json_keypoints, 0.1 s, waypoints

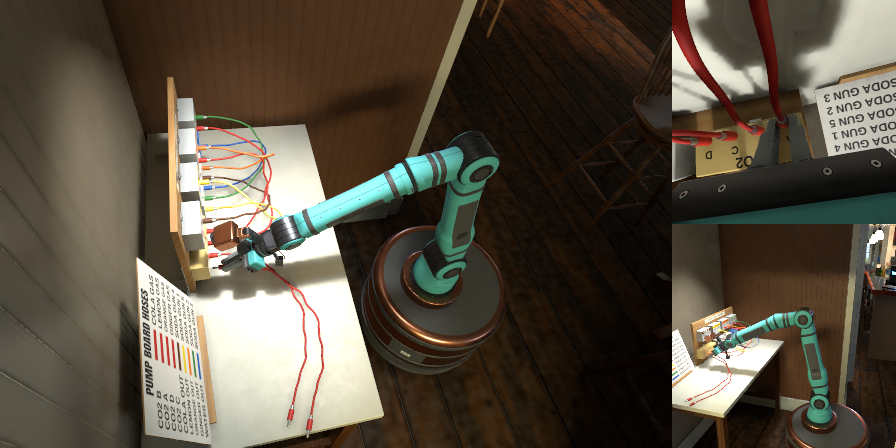R 882 -26 86, 80 -8 -60, 9 100 0, 13. Camera 907 649 1229, -28 -52 -81, -94 31 12
{"arm": {"points": [785.8, -16.6, 157.3, 880.1, -42.3, 85.6, 883.1, -8.9, 85.5]}}

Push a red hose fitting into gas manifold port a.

{"arm": {"points": [808.7, -17.5, 158.6, 902.5, -36.3, 85.5, 904.3, -16.3, 85.5]}}
